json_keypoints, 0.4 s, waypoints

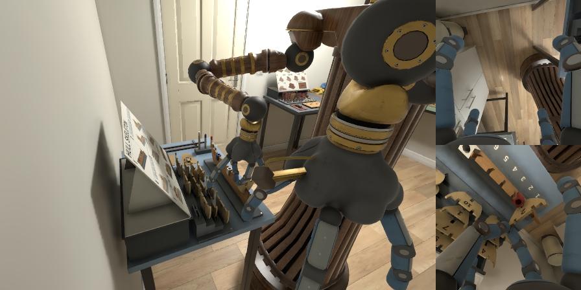R 480 4 145, 12 0 -99, -1 100 0, 0, tips 0 -9 178, 117 0 177, 0 9 178, -116 0 177. L 581 410 357, 0 0 -100, 60 -80 0, 195, tips 0 110 179, 110 0 179, 0 -110 179, -110 0 179. Base. Camera 812 545 645, -36 -80 -49, -92 39 4
{"right": {"points": [465.9, 3.1, 264.2, 480.2, -6.4, 145.0, 480.0, 13.6, 145.0], "thumb": [0.0, -9.2, 178.1], "index": [116.6, 0.0, 176.6], "middle": [0.0, 9.4, 178.2], "ring": [-115.7, 0.0, 176.7]}, "left": {"points": [580.3, 410.5, 477.4, 645.6, 324.5, 357.6, 515.7, 496.4, 357.2], "thumb": [0.0, 109.7, 178.8], "index": [109.8, 0.0, 178.8], "middle": [0.0, -109.8, 178.8], "ring": [-109.8, 0.0, 178.8]}, "base": [0.0, 0.0, 0.000]}

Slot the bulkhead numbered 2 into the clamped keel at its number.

{"right": {"points": [466.0, 3.8, 254.2, 480.3, -5.7, 135.0, 480.1, 14.3, 135.1], "thumb": [0.0, 5.3, 169.3], "index": [116.5, 0.0, 176.7], "middle": [0.0, -11.5, 164.8], "ring": [-115.4, 0.0, 176.9]}, "left": {"points": [580.1, 410.3, 477.5, 645.5, 324.4, 357.8, 515.7, 496.3, 357.3]}, "base": [0.0, 0.1, 0.000]}
